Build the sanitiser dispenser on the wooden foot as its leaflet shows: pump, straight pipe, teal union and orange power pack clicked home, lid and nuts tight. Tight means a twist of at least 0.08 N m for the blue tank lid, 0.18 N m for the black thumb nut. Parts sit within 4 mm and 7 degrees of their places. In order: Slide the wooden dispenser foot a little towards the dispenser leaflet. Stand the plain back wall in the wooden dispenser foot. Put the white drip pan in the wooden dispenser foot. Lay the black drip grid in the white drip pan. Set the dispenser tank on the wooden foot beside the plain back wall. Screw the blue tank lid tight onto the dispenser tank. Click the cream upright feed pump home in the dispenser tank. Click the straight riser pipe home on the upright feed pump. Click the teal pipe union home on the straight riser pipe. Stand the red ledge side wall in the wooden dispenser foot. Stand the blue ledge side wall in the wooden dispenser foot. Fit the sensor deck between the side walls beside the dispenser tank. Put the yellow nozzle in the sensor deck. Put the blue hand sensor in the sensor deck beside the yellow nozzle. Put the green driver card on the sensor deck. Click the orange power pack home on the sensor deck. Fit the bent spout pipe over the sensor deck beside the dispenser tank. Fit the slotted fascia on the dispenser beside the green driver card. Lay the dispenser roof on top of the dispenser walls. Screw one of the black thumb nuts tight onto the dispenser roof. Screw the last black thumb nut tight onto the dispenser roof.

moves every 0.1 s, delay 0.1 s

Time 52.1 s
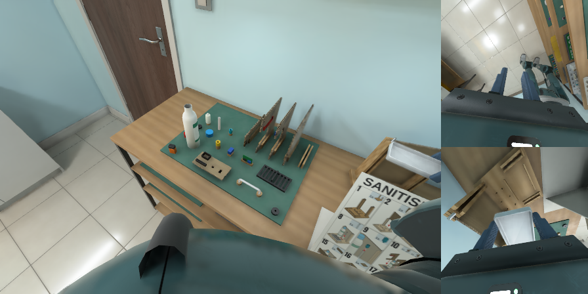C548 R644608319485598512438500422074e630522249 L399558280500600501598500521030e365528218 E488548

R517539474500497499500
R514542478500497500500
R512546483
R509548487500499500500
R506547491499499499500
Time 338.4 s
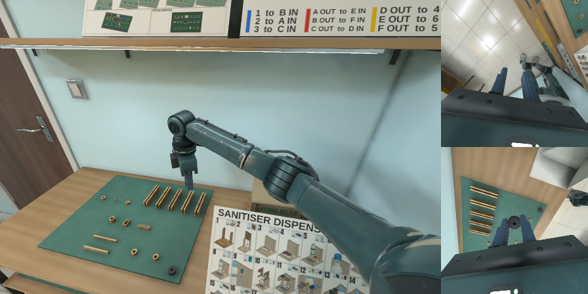C530 R481606373500600500535500406025e538566329 L391565256500600501592500540030e370535188 E476530

R545498524500489500500
R545498524500488500500
R545498524500488500500
R544498524500489500500
R544498524500489500500
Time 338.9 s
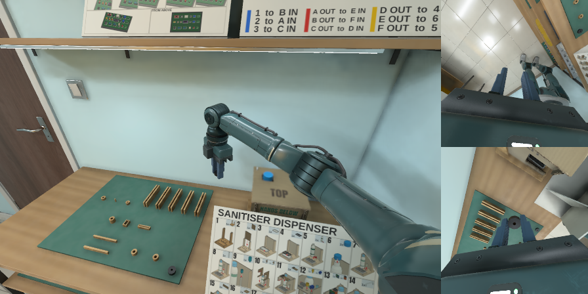C530 R503605385499600500552500415025e552564330 L391565256500600501592500540030e370535188 E476530

R545498525500489500500
R546498525500488500500
R545498524501488499500
R545498524501489499500
R542498523500490500500
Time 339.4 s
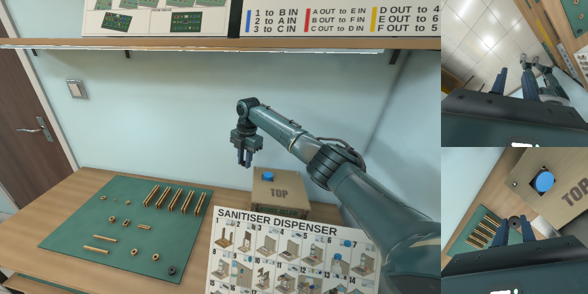C530 R528604398500600500569500428025e559560330 L391565256500600501592500540030e370535188 E476530

R530499517500492500500
R518499510501495499500
R508501505501497499500
R504503502
hold
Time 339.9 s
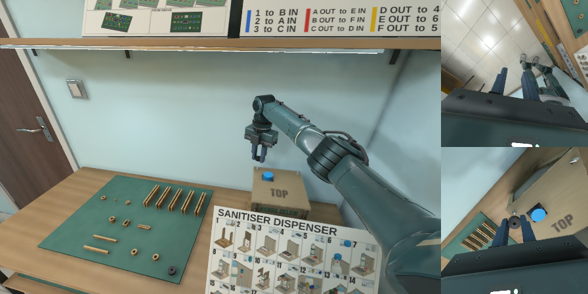C530 R537605403500600501575500434025e558557331 L391565256500600501592500540030e370535188 E476530

R500502500
hold
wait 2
R500501500
R500503500
R500505500
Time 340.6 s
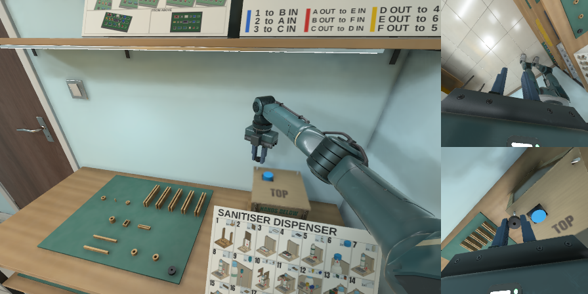C530 R537606403500600501575500434025e558557331 L391565256500600501592500540030e370535188 E476530

R500505500
R500505500
R500505500500500501500
R500506500
R500505500
